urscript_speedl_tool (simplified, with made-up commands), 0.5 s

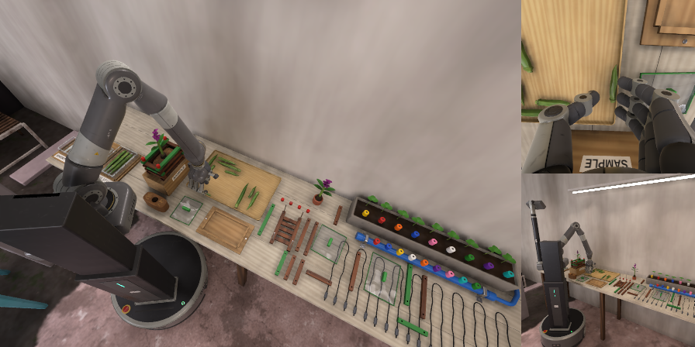R -237 1072 681, 0 100 0, -45 0 -90, 29, tips 0 -27 176, 30 25 178, 0 25 178, -30 25 178. Base. Camera 1139, 5 81 58, 100 -6 0

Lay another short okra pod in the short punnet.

speedl(in_tool([0.001, -0.023, 0.049, 0.00, 0.00, 0.00]), a=5)
rq_move(206)
set_thumb([0.000, 0.000, 0.000])
set_index([0.000, 0.000, 0.000])
set_middle([0.000, 0.000, 0.000])
set_ring([0.000, 0.000, 0.000])
set_base([0.000, 0.000, 0.000])
